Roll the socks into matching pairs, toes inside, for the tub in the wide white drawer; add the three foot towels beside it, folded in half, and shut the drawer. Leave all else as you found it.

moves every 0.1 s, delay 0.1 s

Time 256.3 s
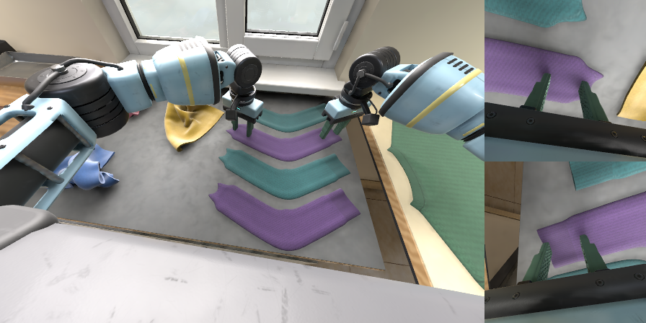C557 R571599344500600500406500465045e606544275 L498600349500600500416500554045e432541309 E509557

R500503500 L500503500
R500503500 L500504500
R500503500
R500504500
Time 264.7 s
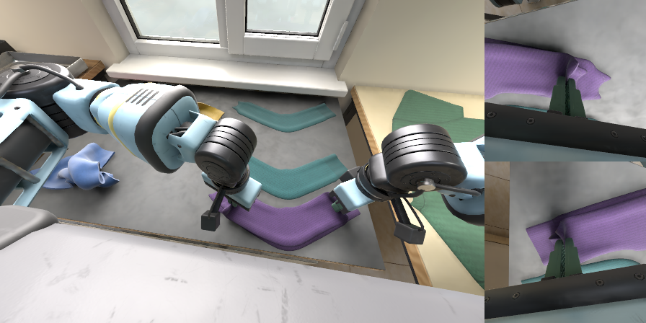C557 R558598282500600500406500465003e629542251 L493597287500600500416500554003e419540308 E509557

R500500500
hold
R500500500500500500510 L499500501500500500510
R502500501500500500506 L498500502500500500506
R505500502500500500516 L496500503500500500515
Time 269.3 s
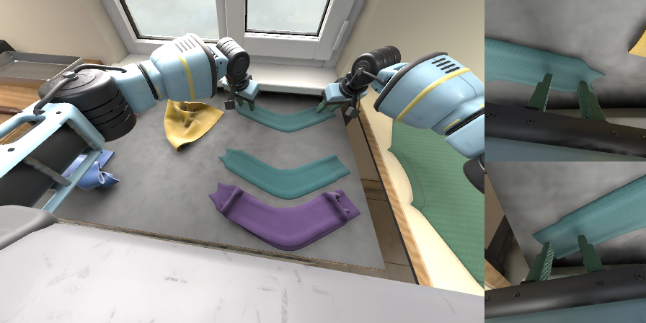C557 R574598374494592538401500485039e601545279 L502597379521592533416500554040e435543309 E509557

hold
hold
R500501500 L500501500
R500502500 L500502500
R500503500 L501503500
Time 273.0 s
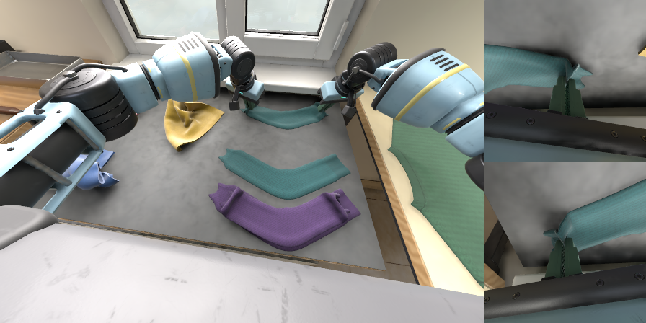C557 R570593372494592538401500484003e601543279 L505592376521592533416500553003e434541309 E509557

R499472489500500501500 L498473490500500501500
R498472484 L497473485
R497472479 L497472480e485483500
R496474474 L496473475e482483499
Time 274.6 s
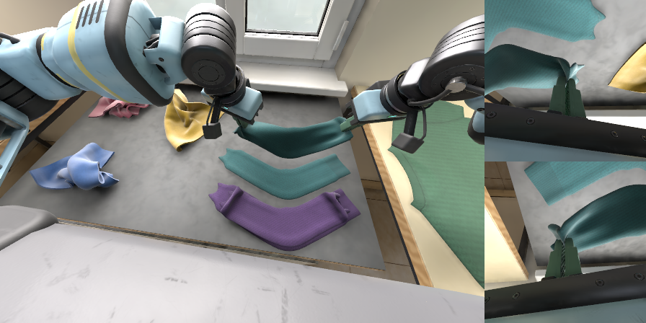C557 R563572324494592539401500484003e626534256 L498571328521592533416500554003e411529306 E509557

R495506469 L495507470
R496516471 L495516470
R496524473 L496523473
R497528482 L498528481
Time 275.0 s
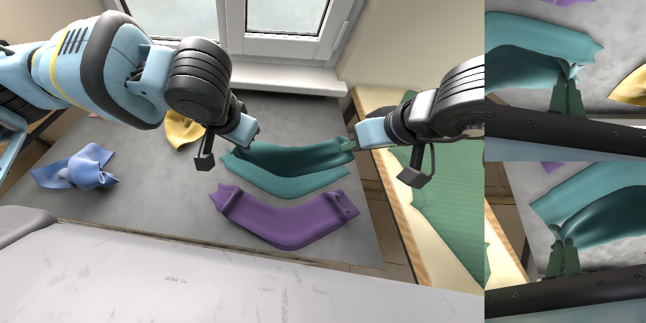C557 R562577310494592539401500485003e630536250 L496576315521592533416500554003e409531306 E509557

R499528492e502509495 L499528491e500513500
R500527502e500508499 L500527502
R501524509 L501524509
R502520512 L502520511
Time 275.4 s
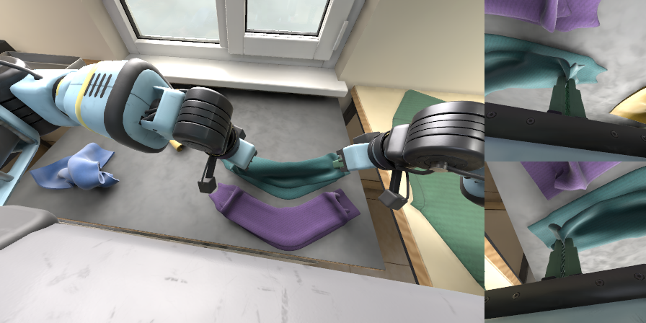C557 R561590309494592538401500485003e631542248 L496589313520592533415500553003e409538306 E509557

R502514511 L502514510
R501507506 L501508507
hold
hold
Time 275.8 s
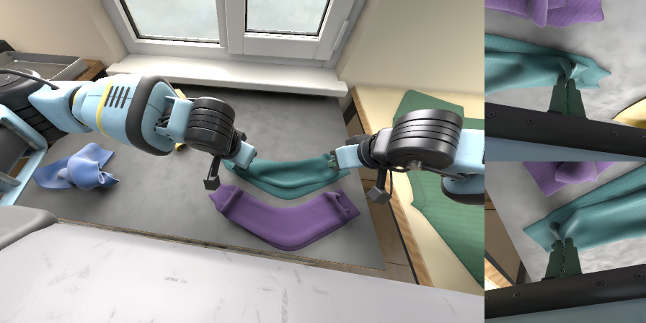C557 R562594312494592538401500484003e630543249 L497593317520592533415500553003e409541306 E509557

hold
R503500500500500500510 L498500500500500500510
R505500500500500500523 L496500501500500500522
R507500499 L494499502
R508499499500500500520 L492499503500500500521
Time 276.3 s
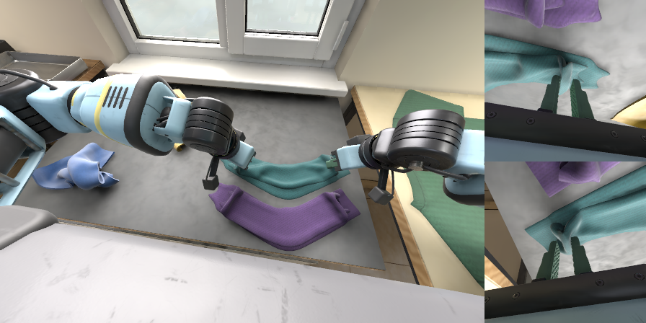C557 R563594312494592539401500484026e631543248 L496593317521592533416500553025e408541305 E509557

R507499500 L493499503
R505497500 L495498502
R504492500 L497492502
R502486500 L498486501
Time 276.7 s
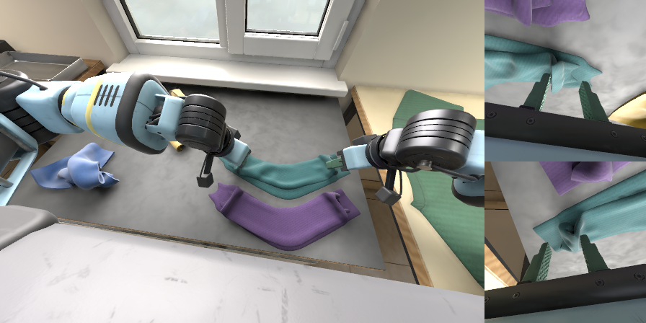C557 R566593311494592538401500484046e632542245 L493592318521592533416500553046e405540304 E509557

R501481500 L498481501
R501478500 L499478501e498485500
R500480501 L500480500e499486500
R500485501 L501484500e500490500
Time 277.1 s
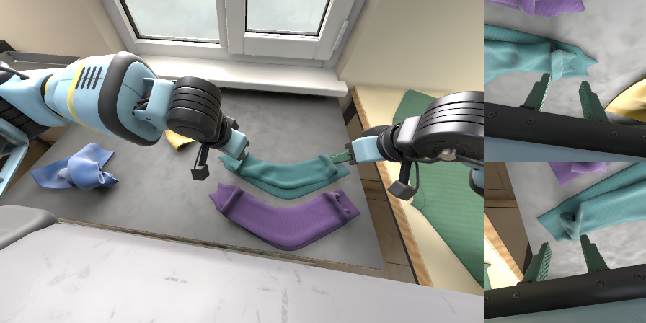C557 R567585312494592539401500484046e633539245 L492584318521592533416500554046e404535304 E509557

R500492500 L500492500
hold
hold
hold
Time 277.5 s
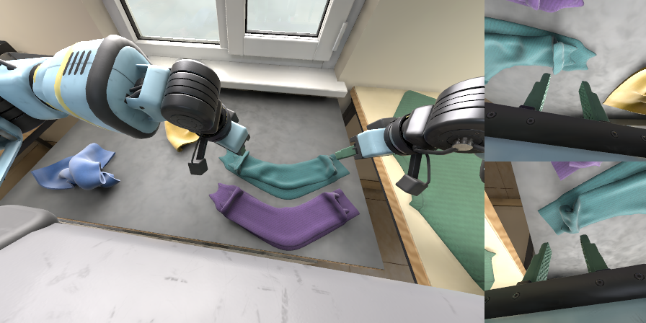C557 R567582312494592538401500484046e633538246 L492581318521592533416500554046e404534304 E509557

L501500501500500499500
L502499503501500499500
L504498507502499498500
L507496512504498495500
L509495516506498493500
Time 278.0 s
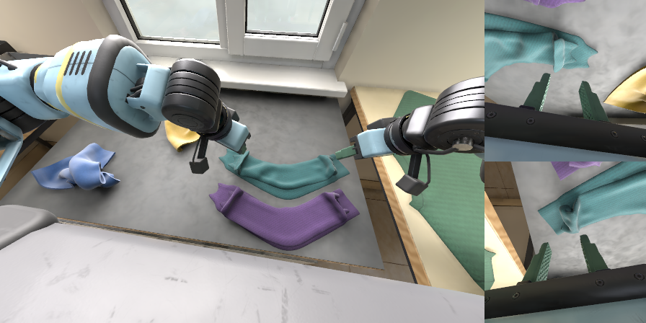C557 R567582312494592539401500484046e633538246 L493581321523591535415501553046e404535304 E509557

L511492521507497492500
L513490525509496491500
L514487529511497489500e499502500
L514484532512497488500e498502500
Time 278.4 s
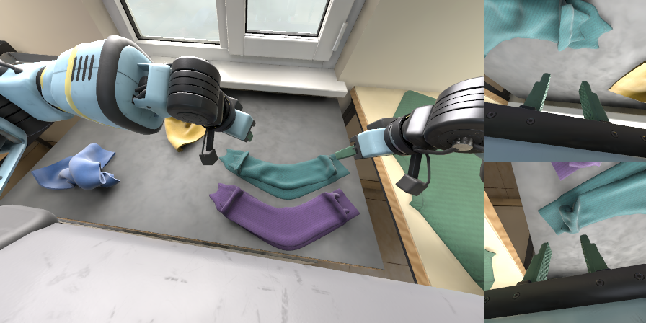C557 R567582312494592539401500484046e633538246 L498578329530584545413505549046e404536304 E509557

L514480534514497487500e500504500
L514477535515497486500e498506499
L513474536516498486500e498507499
L512471536518499486500e498507499
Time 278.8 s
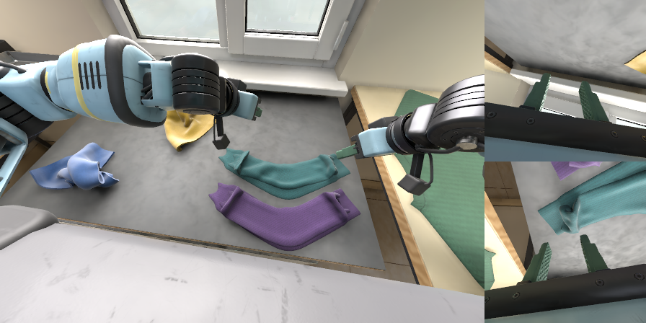C557 R566582312494592539401500484046e633538246 L504567346544563564413513547046e404538304 E509557

L510470534519500486500e498508499
L509467532520502487500e499507499
L507467529520503489500e499508499
L505468524520503490500e500508499
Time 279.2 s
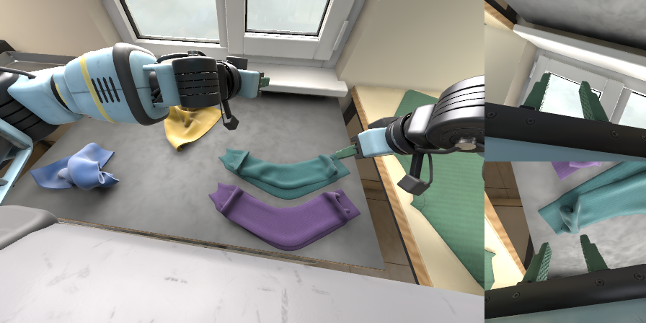C557 R567581312494592538401500484046e633538246 L509553360554533578416515552046e404541304 E509557

L504470520520504492500e498511498
L504472516520506494500e498511498
L503477512520506496500e498509498
L503481509519506498500e500508499
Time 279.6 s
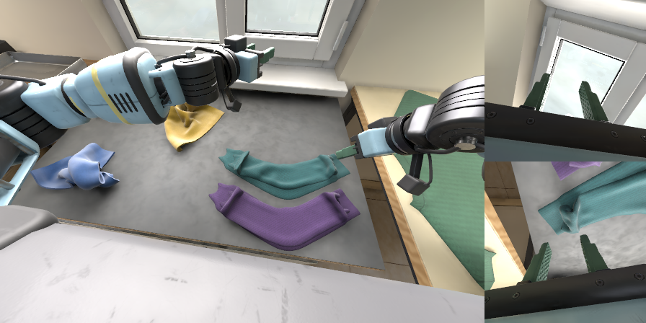C557 R567582312494592539401500484046e633538246 L510540369562503579421507561046e403544303 E509557

L503486506518507501500e500508499
L503491504517508503500e498509498
L502496502516507505500e499508498
L502502501514506506500e499508498
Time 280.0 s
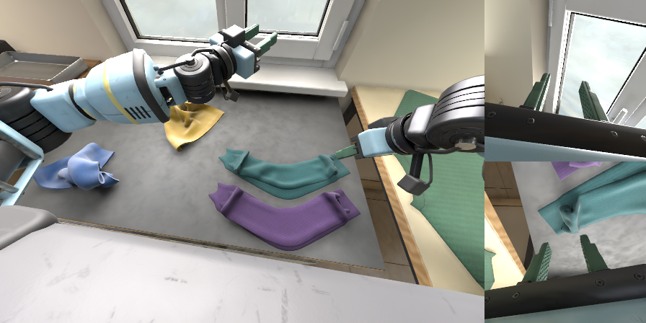C557 R566581312494592539401500484046e633538246 L512535371570484570428487569046e403547303 E509557

L502504500512506507500
L502508501511506508500e500507499
L501511501510505509500
L501513501508504509500
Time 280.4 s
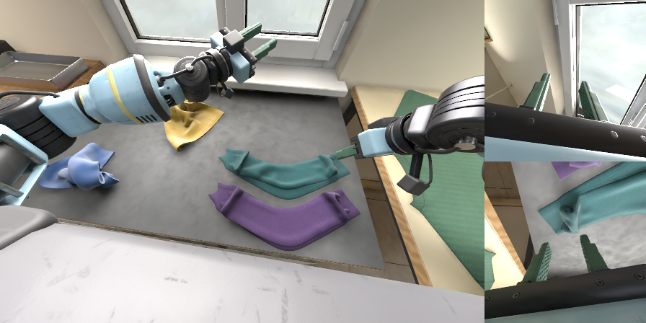C557 R567582312494592538401500484046e633538246 L512536372577481561436469570046e403550302 E509557

L500513501506503508500e500503499
L500512501505502508500
L499511502505502507500
L499511502503502506500
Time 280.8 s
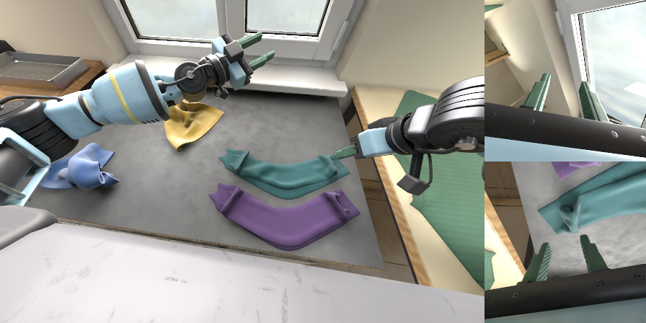C557 R567582312494592539401500484046e633538246 L513542372582485556444454569046e402551302 E509557

L499508502502501504500
L499504501502500503500
L500503500
hold
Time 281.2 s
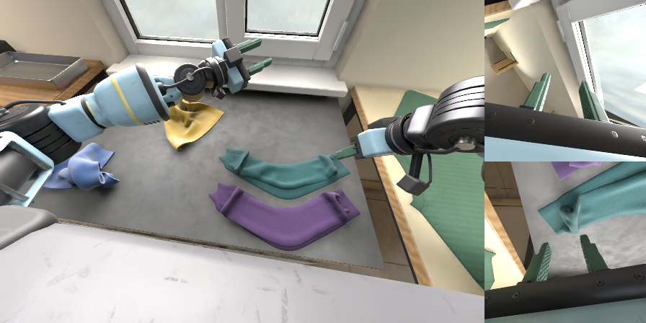C557 R567582312494592538401500484046e633538246 L512546373584489554449447568046e402553301 E509557

hold
R497500500499501500500 L500499500507499504500e500497501
R493500500498502500500 L500498500516498509500e499495501
R489500499497504500500 L499497501527497515500e499491502
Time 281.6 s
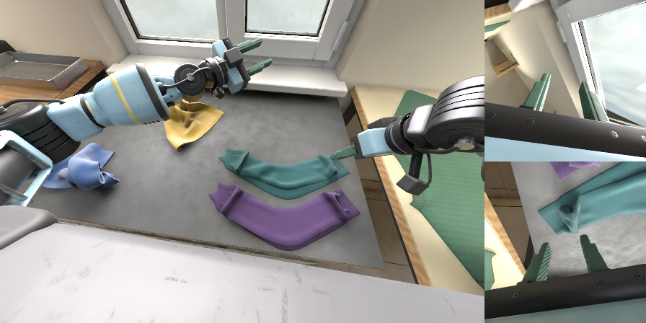C557 R566582312494592538401500485046e632538248 L512545373583489554451439563046e402552301 E509557

R486501499497505500500 L499496500537495520500
R483501499497506501500 L499494500541494522500
R482501499496506501503 L500494499541494522500
R482501499496506501500 L500495499541494522500e500483502
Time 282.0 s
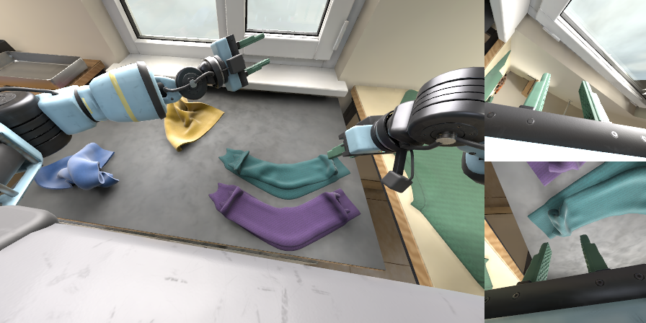C557 R560582311496594534400499492046e628538253 L512543373583485554469408523046e402547302 E509557

R482501499496507501500 L500495498542493522500e501483502
R482500498496507500500 L500494498542493522500e503485503
R482501498496507500500 L501495497541492522500e502488502
R482501499496506501500 L500495497542492522500e501490501
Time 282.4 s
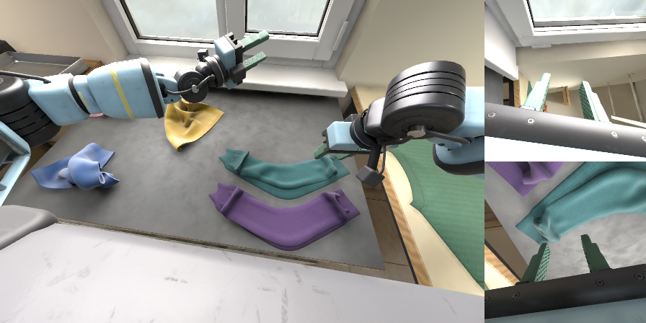C557 R551582310499596528400498504049e620538263 L512541372583480552508412453046e402539303 E509557

R483500499496506501500 L501494497542492522500e502489501
R483501499496507501500 L501494497542491521500e502491501
R483501499496507501503 L501495496542491520500e502493501
R483501499495506501500 L501495495542491520500e502493501
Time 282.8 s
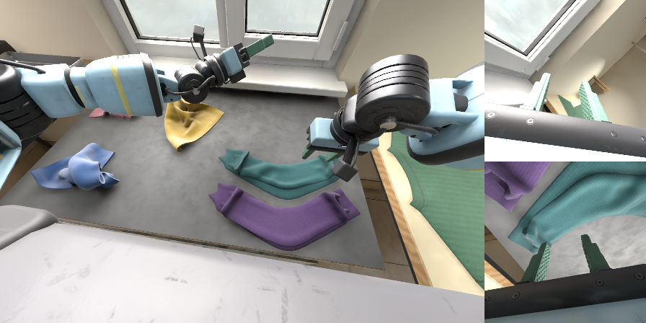C557 R544583310500597523401497513049e616538268 L512539371583476550537456418046e403536304 E509557

R483501499496506500500 L501494495542491521503e502493501
R483501499496507500500 L502495494543490520500e502494501
R484501500496507501500e486498511 L502496494543490519500
R484501500496506501500 L503498494542490520500
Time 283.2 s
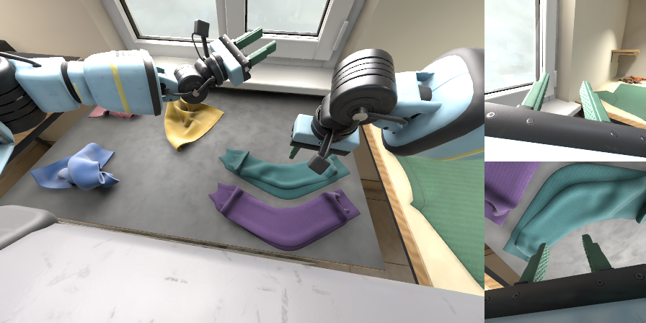C557 R537583309501599516403498523052e608538274 L513536368584471546553525419049e404533304 E509557

R484501499496506501500 L503498494542490521500
R484502499496507501500 L502500494542490520500
R484502500496507501503 L502501494542490520500e501495500
R484502500496506501500 L503502495543489519500e502493500
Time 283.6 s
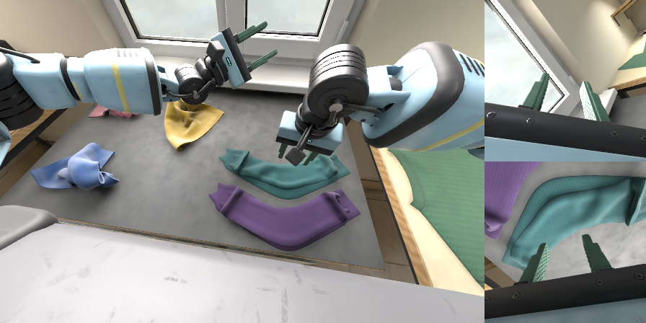C557 R530583309501600510406498533052e602538279 L514535366586470541546581463049e404531304 E509557

R485501499496506501500 L504500494543490519500
R485501499496507501500 L503502494543490519500
R485501500496507500500 L502502494543490518500
R485503500497506500500 L502502495543490518500e500498500
